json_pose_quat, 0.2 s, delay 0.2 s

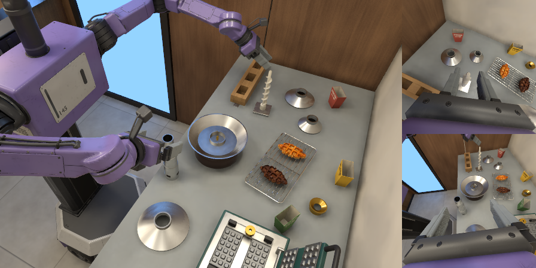R 522 -112 371, 2 79 -61, 100 1 4, 94. L 642 488 256, 71 18 -68, 25 -97 0, 40. Base. Camera 815 -514 956, -27 60 -75, 91 41 0
{"right": {"position": [0.522, -0.112, 0.371], "rotation": [0.298, -0.625, -0.645, -0.323], "gripper": 0.094}, "left": {"position": [0.642, 0.488, 0.256], "rotation": [0.051, -0.909, -0.116, -0.397], "gripper": 0.040}, "base": [0.000, 0.000, 0.000]}

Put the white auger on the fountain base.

{"left": {"position": [0.660, 0.492, 0.220]}}
